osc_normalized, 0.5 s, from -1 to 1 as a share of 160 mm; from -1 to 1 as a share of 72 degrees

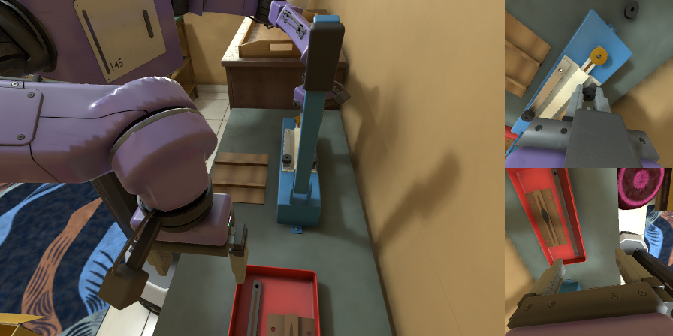R 481 -328 196, 0 0 -100, -96 -29 0, 94. L 508 177 103, 0 0 -100, 69 72 0, 24. Base. Camera 624 -451 524, -32 67 -67, 92 40 -4

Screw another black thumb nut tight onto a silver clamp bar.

[0.000, 0.000, 0.000, 0.000, 0.000, 0.000, -1.00, 0.003, 0.002, 0.003, 0.000, 0.000, 0.787, 0.18, 0.000, 0.000, 0.000]
